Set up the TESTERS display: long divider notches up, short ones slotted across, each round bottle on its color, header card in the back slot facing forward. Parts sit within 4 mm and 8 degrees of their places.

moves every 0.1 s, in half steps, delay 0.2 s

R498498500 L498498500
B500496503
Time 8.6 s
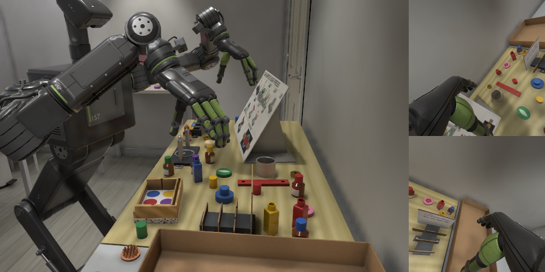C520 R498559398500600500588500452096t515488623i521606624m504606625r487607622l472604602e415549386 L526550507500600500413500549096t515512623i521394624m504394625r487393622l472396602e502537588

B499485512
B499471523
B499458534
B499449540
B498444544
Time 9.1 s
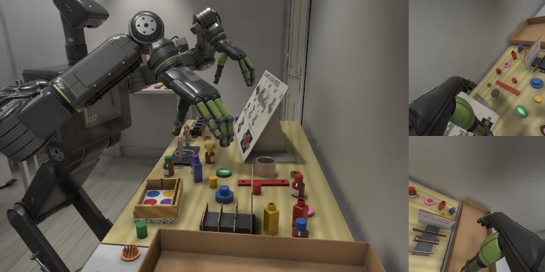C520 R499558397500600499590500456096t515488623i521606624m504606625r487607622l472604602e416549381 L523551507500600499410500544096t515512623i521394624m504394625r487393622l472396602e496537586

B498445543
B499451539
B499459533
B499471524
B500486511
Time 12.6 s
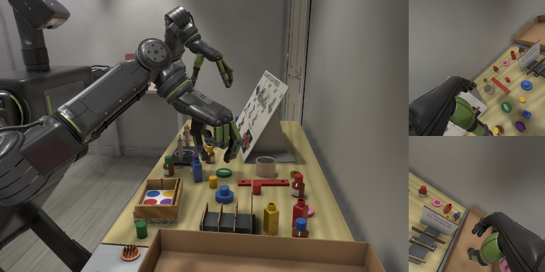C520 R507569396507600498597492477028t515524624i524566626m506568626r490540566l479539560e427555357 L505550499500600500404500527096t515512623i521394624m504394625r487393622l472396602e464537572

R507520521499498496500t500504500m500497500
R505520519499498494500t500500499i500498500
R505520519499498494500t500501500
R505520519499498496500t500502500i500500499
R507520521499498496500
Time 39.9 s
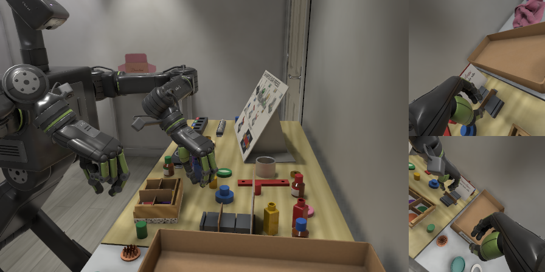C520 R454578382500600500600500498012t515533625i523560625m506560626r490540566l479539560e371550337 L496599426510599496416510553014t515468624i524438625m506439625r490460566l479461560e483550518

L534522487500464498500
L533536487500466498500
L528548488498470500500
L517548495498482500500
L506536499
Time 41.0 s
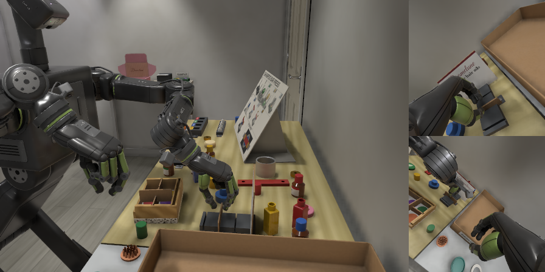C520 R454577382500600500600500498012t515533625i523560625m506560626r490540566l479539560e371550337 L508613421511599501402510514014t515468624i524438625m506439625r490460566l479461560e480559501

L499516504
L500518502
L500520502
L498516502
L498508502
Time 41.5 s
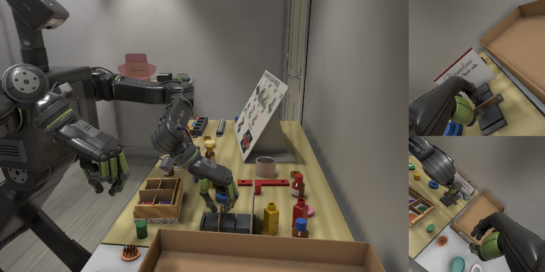C520 R454577382500600500600500498012t515533625i523560625m506560626r490540566l479539560e371550337 L509616421511599501402511515014t515468624i524438625m506439625r490460566l479461560e480560502

hold
hold
Lt500496500i500504500m500504500
hold
Li500504500m500504500
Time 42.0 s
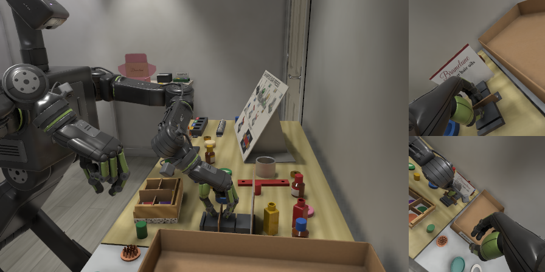C520 R454577382500600500600500498012t515533625i523560625m506560626r490540566l479539560e371550337 L508619421511599501402511515014t515468624i524439625m506439625r490460566l479461560e480562501

Lt500497500i500504500m500505500
Lt500497500i500504500
Lt500497500i500504500m500505500
Lt500497500i500505500m500502500
Lt500498499i499501499m500502499
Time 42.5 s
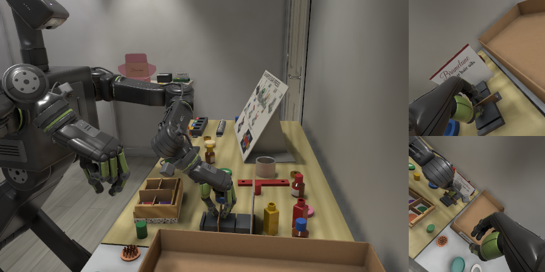C520 R454577382500600500600500498012t515533625i523560625m506560626r490540566l479539560e371550337 L508619421511599501402511515002t515462624i524445625m506446625r490460566l479461560e480562501

Lt501491497i499503498m500504497r500500498l500499498
Lt502485494i498506497m500507496r500500497l501500497
Lt502485494r500500497l501500497
Lt502485494i498507497m499508496r500500497l501500497
Lr500500497
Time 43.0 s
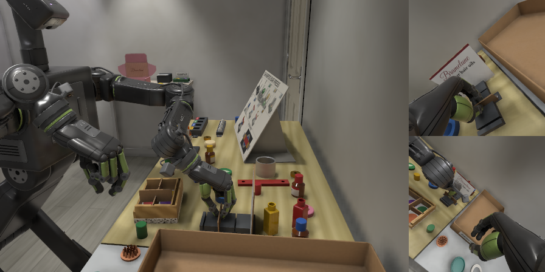C520 R454578382500600500600500498012t515533625i523560625m506560626r490540566l479539560e371550337 L509619421511599501402511515000t515460623i523447625m507447625r490460564l479461557e480562501

L500498502r500500497l500500498
Lr500500497l500500498
L498494502
L498478502r500499498l500499498
L497458504
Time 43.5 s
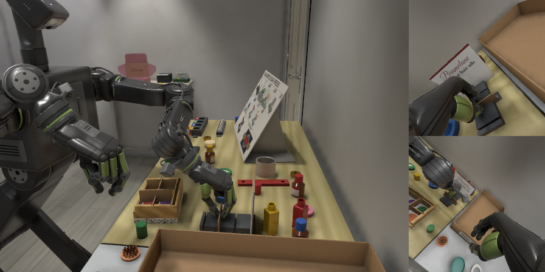C520 R454577382500600500600500498012t515533625i523560625m506560626r490540566l479539560e371550337 L509619421511599501402511515000t515460623i523447625m506447625r490460559l479461554e480562501

L495434507500506500500e506462511
L488418510500512500500r499499498l500499499e508454524
L477420518500522500500e510456536
L465436527500530500500e510466552
L463454530500534500500t501486495i499507498r500498499l500499499e509474558
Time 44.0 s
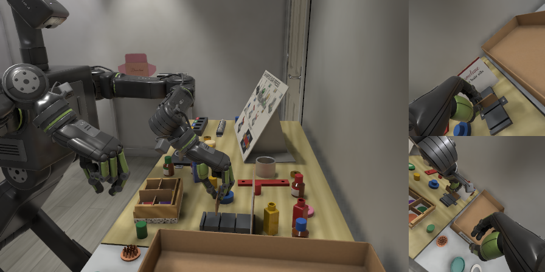C520 R454577382500600500600500498012t515533625i523560625m506560626r490540566l479539560e371549337 L508606421512599500403511519000t515460623i523447625m506447625r490459557l479460552e481555504

L461468530500536500500
L461478528500538500500
L461486528500538502500
L463492528500536502500
L461494530500536502500
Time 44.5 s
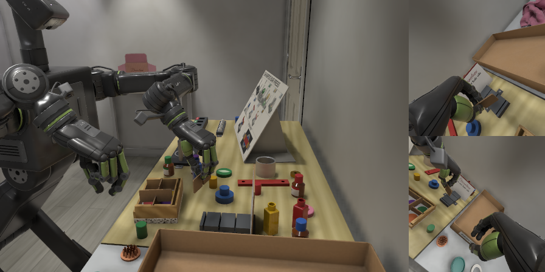C520 R454577382500600500600500498012t515533625i523560625m506560626r490540566l479539560e371550337 L497595429511599496415511552000t515460624i523447625m506447625r490457556l478458551e483549519

L461496530500538500500
L461498530500538500500e494498550
L461498528500538500500e492494547
L461498528500538502500
L461500528502536502500
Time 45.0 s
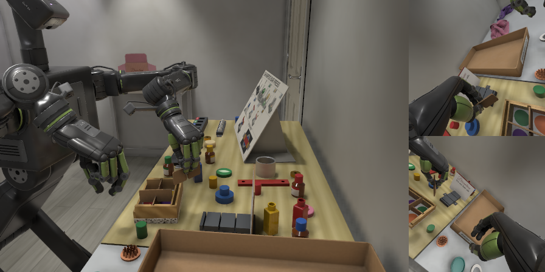C520 R454577382500600500600500498012t515533625i523560625m506560626r490540566l479539560e371550337 L486594436509599493438511577000t515460624i523447625m506447625r490457556l478458551e482549533

L461500530500536500500
L463502530500538500500
L463504530500538502500
L461508528500538502500
L461512528500538502500e487502528
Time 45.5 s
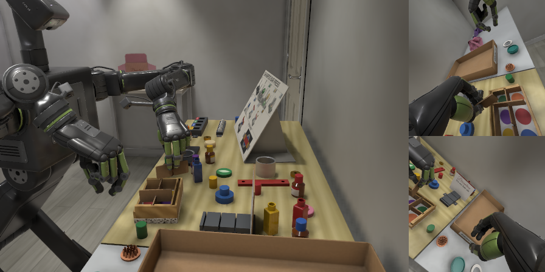C520 R454577382500600500600500498012t515533625i523560625m506560626r490540566l479539560e371550337 L477594443506599491465511593000t515460624i523447625m506447625r490457556l478458551e479550546

L461520528502536500500
L465528527500534500500
L474536520500524500500
L486534510500512500500
L493520505
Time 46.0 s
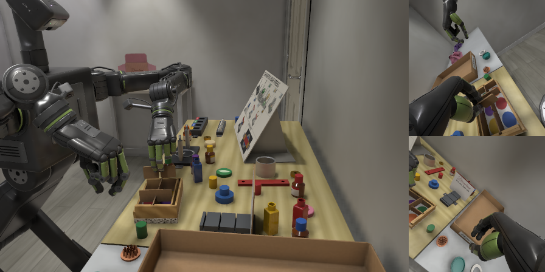C520 R454577382500600500600500498012t515533625i523560625m506560626r490540566l479539560e371551337 L466600450502599489500511599000t515460624i523447625m506447625r490457556l478458551e476552554

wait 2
L500498502
hold
L500502500500502502500
L500506498499506504500
L500510498
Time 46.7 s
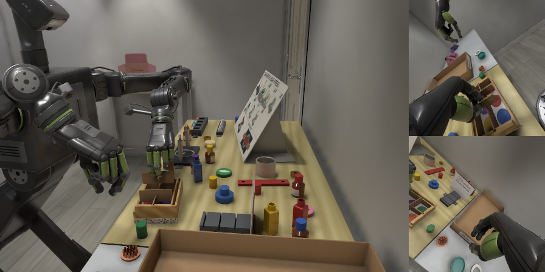C520 R454577382500600500600500498012t515533625i523560625m506560626r490540566l479539560e371551337 L466604451502599490502510599000t515460624i523447625m506447625r490457556l478458551e476555555

L500510500
L500510502
L497510504498500500500
L497510504
L499508504
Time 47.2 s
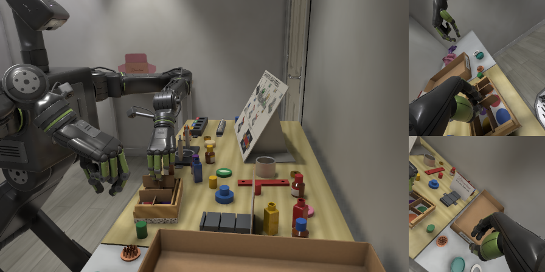C520 R454578382500600500600500498012t515533625i523560625m506560626r490540566l479539560e371551337 L466607450499599489505511599000t515460624i523447625m506447625r490457556l478458551e476556554

L500510502
L500514502498500500500
L500516502
L499518504
L499518504
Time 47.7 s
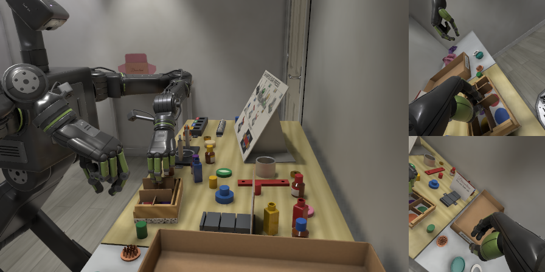C520 R454577382500600500600500498012t515533625i523560625m506560626r490540566l479539560e371550337 L466609450500599488505512599000t515460624i523447625m506447625r490457556l478458551e476558555

L499514504
hold
hold
L500502502t501490497i499505498m499505498
L498496502t500497499i500501499m500502499
L498494502t500501500i500499500m500499500
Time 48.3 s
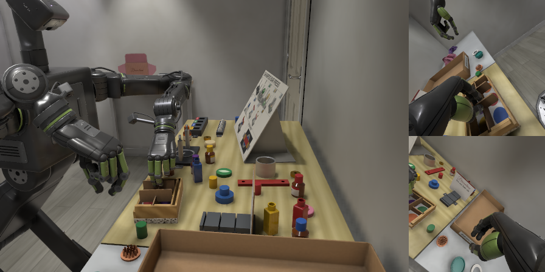C520 R454577382500600500600500498012t515533625i523560625m506560626r490540566l479539560e371551337 L466611450500599487505513599000t515460624i523447625m506447625r490457556l478458551e476559555

Lt500503500i500497500m500497500
Lt500504500i500496500m500496500
hold
Li500496500m500496500r500501502l500501501
Lt500501500r500502506l501502505
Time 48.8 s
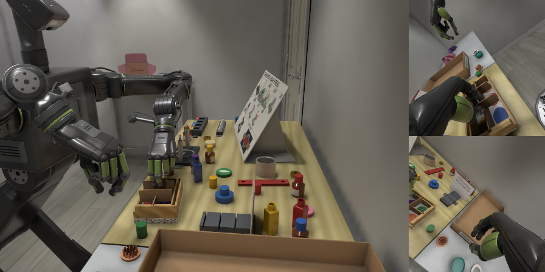C520 R454577382500600500600500498012t515533625i523560625m506560626r490540566l479539560e371551337 L466610450499599488505512599004t515463624i524444625m506444625r490457556l478458551e476559555

L500496502t500501500r500501504l500501504
L500486502r500503504l501502504e500486498
L499472504r500502504l501502503
L499468506492498499500l501501503
L499474508484498499500
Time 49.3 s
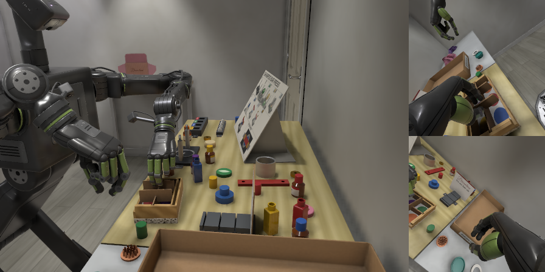C520 R454578382500600500600500498012t515533625i523560625m506560626r490540566l479539560e371550337 L466610450499599488505512599010t515466624i524440625m506440625r490459560l478460555e476558555

L499480508478496498500r500500502l500500502
L499488508478496498500r500499502
L499492506486498500500l500500501
L500496502
L500498500
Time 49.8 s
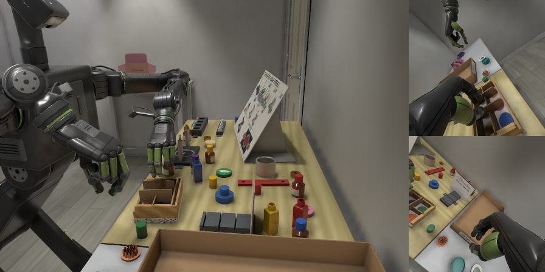C520 R454578382500600500600500498012t515533625i523560625m506560626r490540566l479539560e371549337 L466603451501597476503524597011t515466624i524440625m506440625r490461565l479462559e472559562

hold
hold
hold
Lt504499501i501495501m500499501
Lt527489497i503474502m501485504r500501505l500500501
Lt545471485i503447493m501452504r498491535l500500514
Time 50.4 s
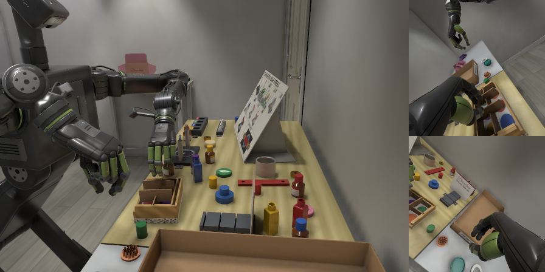C520 R454577382500600500600500498012t515533625i523560625m506560626r490540566l479539560e371549337 L466603451501596472502528596011t515466624i524440625m506440625r490460566l478461559e471559563

Lt544455469i502433477m499425489r493449553l492477541
Lt520448459i500449475m497431475r493405530l482434536
Lt496458465i499476484m497460477r495413499l480421509
Lt490477480i500491492l489442484
Lt493493495i499500500m500498498r500487490l498478485
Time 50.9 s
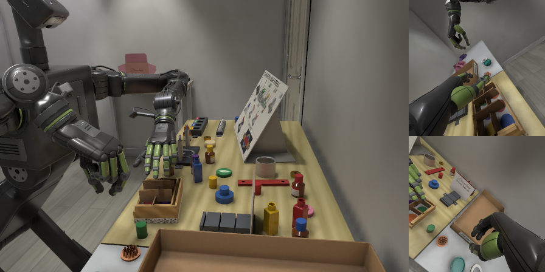C520 R454577382500600500600500498012t515533625i523560625m506560626r490540566l479539560e371549337 L466603451501596472502528596036t569413587i527364605m505358613r483388619l465417606e471559563

Lt498507505i493521516m500523515r500505503
Lt494521512i490555527m499569517r502544516l501516510
Lt483534511i493578519m501596483r506586496l510558513
Lt471542501i497562506m502575455r507583459l517577484
Lt473535493m502533457r504547447l514558460
